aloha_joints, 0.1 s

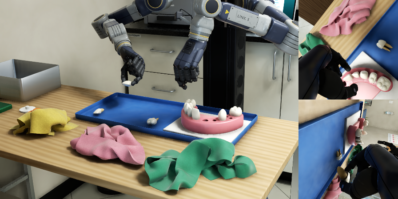R joints 75 65 -103 119 76 -34 -88, 453 -107 108, 79 17 -59, -26 96 -8, 8, tips 15 31 124, 16 64 125, 7 44 65, -10 41 58, -22 40 52. L joints 42 76 -67 89 71 -93 27, 512 179 164, -33 -1 -94, -91 25 32, 17, tips 15 -25 124, 15 -70 125, 7 -43 74, -10 -41 66, -22 -39 59. Torso joints 537. Base. Camera 1629 818 560, -77 -55 -33, -57 82 -4
[0.741, 1.332, -1.174, 1.551, 1.238, -1.626, 0.472, 0.18, 0.015, -0.025, 0.124, 0.015, -0.070, 0.125, 0.007, -0.043, 0.074, -0.010, -0.041, 0.066, -0.022, -0.039, 0.059, 1.304, 1.129, -1.802, 2.079, 1.333, -0.588, -1.528, 0.09, 0.015, 0.031, 0.124, 0.016, 0.064, 0.125, 0.007, 0.044, 0.065, -0.010, 0.041, 0.058, -0.022, 0.040, 0.052, 0.537, 0.000, 0.000, 0.000]

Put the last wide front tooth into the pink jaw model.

[0.619, 1.363, -1.140, 1.432, 1.293, -1.698, 0.599, 0.18, 0.015, -0.025, 0.124, 0.015, -0.070, 0.125, 0.007, -0.043, 0.074, -0.010, -0.041, 0.066, -0.021, -0.039, 0.059, 1.222, 1.093, -1.771, 2.109, 1.150, -0.602, -1.409, 0.00, 0.016, 0.041, 0.121, 0.017, 0.054, 0.122, 0.007, 0.044, 0.063, -0.010, 0.041, 0.057, -0.021, 0.041, 0.051, 0.537, 0.000, 0.000, 0.000]
